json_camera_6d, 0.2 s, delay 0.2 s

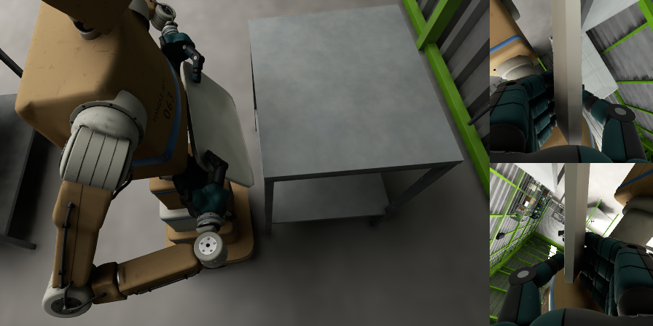R -120 -5 888, -15 -82 56, -79 44 44, 24, tips 0 -22 179, 43 28 183, 14 28 183, -14 28 183, -43 28 183. L -186 -285 1050, 40 90 -17, 79 -44 -44, 24, tips 0 22 179, 43 -28 184, 14 -28 184, -14 -28 184, -43 -28 184. Camera 1951, -7 -43 -90
{"right": {"position": [-0.120, -0.005, 0.888], "rotation": [0.602, 0.376, 0.704, -0.785, 0.440, 0.436], "gripper": 0.024, "thumb": [0.000, -0.022, 0.179], "index": [0.043, 0.028, 0.183], "middle": [0.014, 0.028, 0.183], "ring": [-0.014, 0.028, 0.183], "little": [-0.043, 0.028, 0.183]}, "left": {"position": [-0.186, -0.285, 1.050], "rotation": [0.466, -0.044, 0.884, 0.787, -0.435, -0.437], "gripper": 0.024, "thumb": [0.000, 0.022, 0.179], "index": [0.043, -0.028, 0.184], "middle": [0.014, -0.028, 0.184], "ring": [-0.014, -0.028, 0.184], "little": [-0.043, -0.028, 0.184]}}

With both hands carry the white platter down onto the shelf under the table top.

{"right": {"position": [-0.118, 0.010, 0.919], "rotation": [0.614, 0.366, 0.699, -0.776, 0.442, 0.450], "gripper": 0.009, "thumb": [0.000, -0.002, 0.171], "index": [0.043, 0.015, 0.180], "middle": [0.014, 0.016, 0.180], "ring": [-0.014, 0.015, 0.180], "little": [-0.043, 0.016, 0.180]}, "left": {"position": [-0.184, -0.270, 1.082], "rotation": [0.473, -0.049, 0.880, 0.783, -0.436, -0.445], "gripper": 0.009, "thumb": [0.000, 0.005, 0.173], "index": [0.043, -0.016, 0.180], "middle": [0.014, -0.015, 0.180], "ring": [-0.014, -0.015, 0.180], "little": [-0.043, -0.015, 0.180]}}
